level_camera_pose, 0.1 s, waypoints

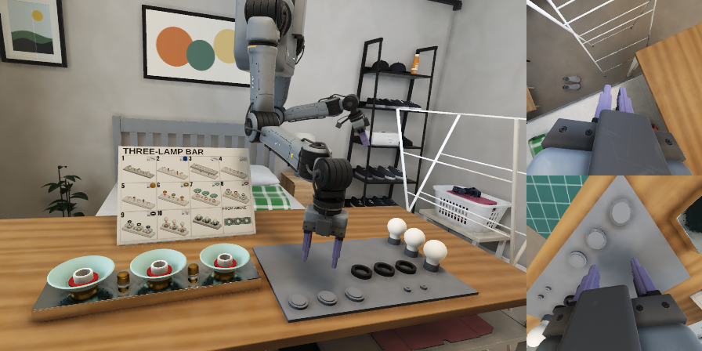R 164 361 637, -1 100 0, -95 -1 30, 58. L 507 176 1414, 49 87 1, -28 17 -94, 14. Base. Camera 446, 2 26 97, 100 -8 0
R541590409499600500405499530058 L627544603549587501472517406014 B500500500

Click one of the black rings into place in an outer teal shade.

R561593417500600500409500541058 L627544604
